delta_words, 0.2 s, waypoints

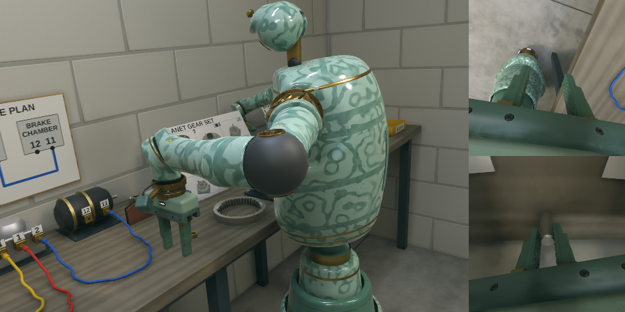R -31 506 1839, -16 98 11, -48 2 -88, 19. L -155 401 736, -1 100 0, -79 -1 62, 46. Base. Camera 557, -2 28 96, 100 9 0

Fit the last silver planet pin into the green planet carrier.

R up 53 tipaway 0 close 19 L right 0 tipaway 0 B500500500
